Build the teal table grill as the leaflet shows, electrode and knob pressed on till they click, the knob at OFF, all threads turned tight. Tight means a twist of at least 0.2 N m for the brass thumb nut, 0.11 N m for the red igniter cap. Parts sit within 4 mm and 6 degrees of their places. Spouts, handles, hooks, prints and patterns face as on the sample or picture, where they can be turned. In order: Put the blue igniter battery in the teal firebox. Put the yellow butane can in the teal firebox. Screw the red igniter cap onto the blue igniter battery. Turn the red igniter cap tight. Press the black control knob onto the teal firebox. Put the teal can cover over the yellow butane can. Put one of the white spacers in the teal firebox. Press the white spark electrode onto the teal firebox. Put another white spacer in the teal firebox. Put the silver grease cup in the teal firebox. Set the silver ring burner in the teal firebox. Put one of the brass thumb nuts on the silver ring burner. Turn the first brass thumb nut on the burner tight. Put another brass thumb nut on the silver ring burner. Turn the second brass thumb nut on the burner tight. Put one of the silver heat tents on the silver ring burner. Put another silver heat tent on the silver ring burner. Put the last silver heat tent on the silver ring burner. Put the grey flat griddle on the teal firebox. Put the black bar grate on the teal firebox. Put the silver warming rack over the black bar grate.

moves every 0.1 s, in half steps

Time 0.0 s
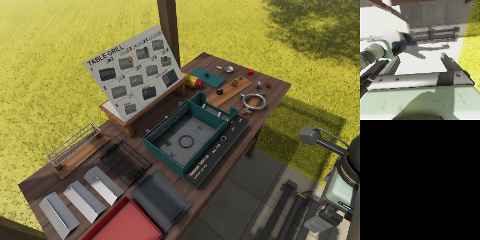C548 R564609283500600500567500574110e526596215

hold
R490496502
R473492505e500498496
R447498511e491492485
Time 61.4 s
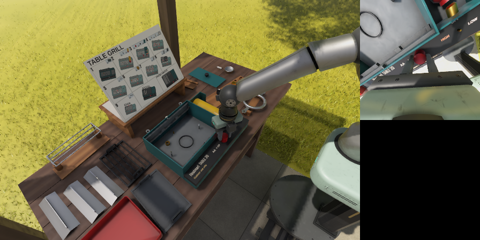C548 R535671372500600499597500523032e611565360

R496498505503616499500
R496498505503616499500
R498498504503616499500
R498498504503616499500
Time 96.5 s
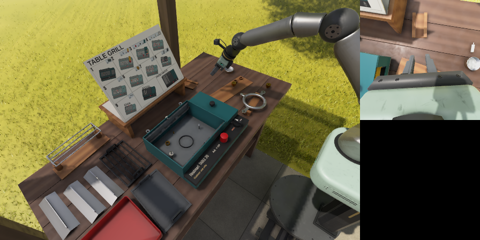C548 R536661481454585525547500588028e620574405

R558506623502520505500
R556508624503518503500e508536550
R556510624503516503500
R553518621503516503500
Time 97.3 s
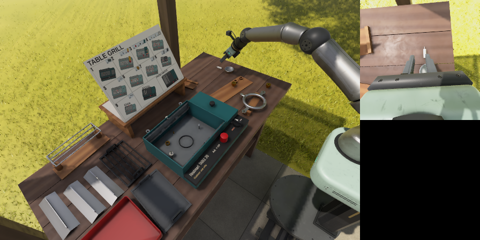C548 R558676530457582537565500576028e625599431

R496574542
R487556523
R488534517
R490516508
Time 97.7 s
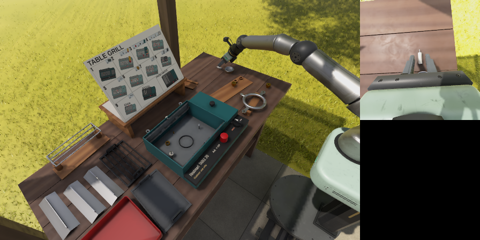C548 R555686535457582537565500576028e623615436

hold
hold
hold
hold
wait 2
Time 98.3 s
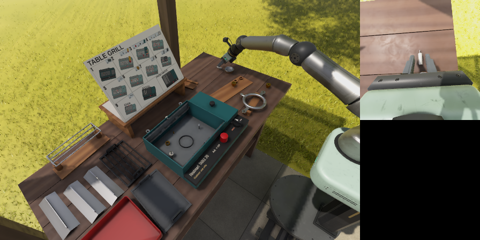C548 R555686535457582537565500576028e622616436

R500514500
R501526498499502502500
R503528499
R502520501
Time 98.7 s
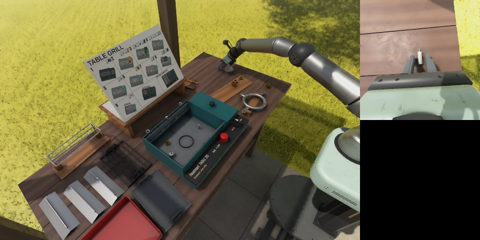C548 R555691535457582537566500575028e623617437

R500514500
hold
hold
R500500500500500500472
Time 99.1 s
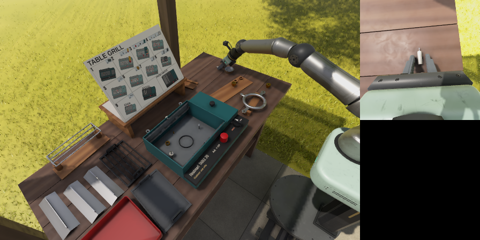C548 R555692535457582537566500575028e623618437

hold
hold
hold
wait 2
R500482500
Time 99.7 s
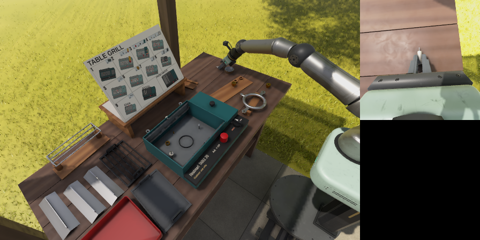C548 R555692535457582537566501575010e623618437

R500460500500502500500
R503442499500514500500
R507436499500528500500
R525434489501550498500
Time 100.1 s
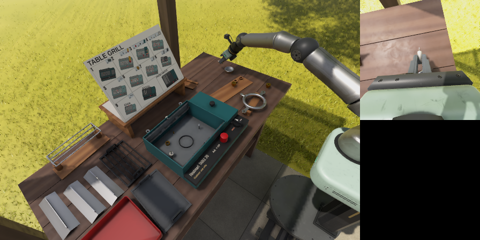C548 R557679535463582544577501564010e621610433

R547442478501570498500
R566462462501580498500
R581486453501582498500e425462400
R587500449501584498500e424492406
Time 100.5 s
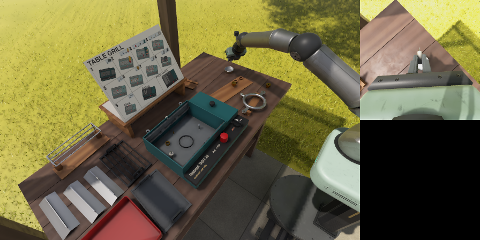C548 R572673526494582557599501510010e607596415

R588504447501584498500e430514418
R589508444501584498500e438526433
R589508439501584498500e448534446
R591508436499582497500e461534460
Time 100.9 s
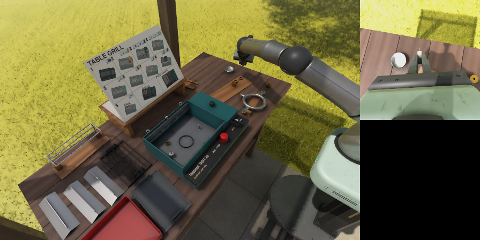C548 R591674513528582550587501450010e594599400

R592512432498582499500e469534471
R591522429498578499500e476532480
R583532432499570497500
R563550449499552497500
